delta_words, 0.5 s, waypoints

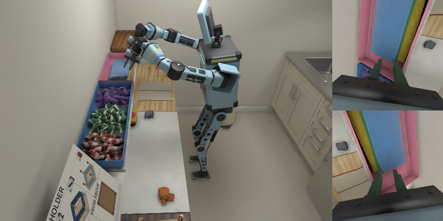R -269 830 1770, -47 88 -3, -88 -47 -2, 31. L -260 831 1540, -49 87 -2, 87 49 3, 31. Base. Camera 1348, 1 62 78, 100 -2 0

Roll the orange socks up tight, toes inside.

R right 2 up 28 away 1 tipleft 3 open 3 L right 3 up 29 tipleft 3 open 3 B500500500
